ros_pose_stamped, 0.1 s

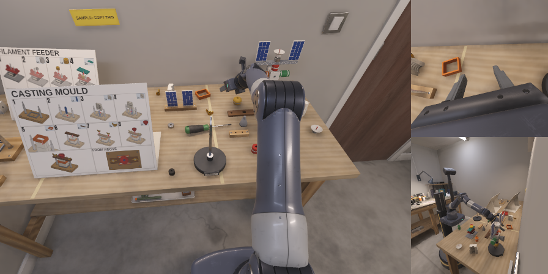R 836 -35 969, 69 26 -67, 35 -94 0, 63. Base. Head -5 47. Camera 21 146 1510, 68 -6 -73, -9 -100 0
pose: {position: {x: 0.8362, y: -0.0353, z: 0.9688}, orientation: {x: -0.900, y: -0.161, z: -0.397, w: 0.073}}
gripper: {position: 0.0630}
base: {forward: 0.0000, left: 0.0000, turn_left: 0.000}
head: {pan: -0.087, tilt: 0.820}

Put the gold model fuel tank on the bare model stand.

pose: {position: {x: 0.8320, y: -0.0386, z: 0.9687}, orientation: {x: -0.903, y: -0.156, z: -0.395, w: 0.069}}
base: {forward: 0.0000, left: 0.0001, turn_left: 0.000}
head: {pan: -0.086, tilt: 0.820}
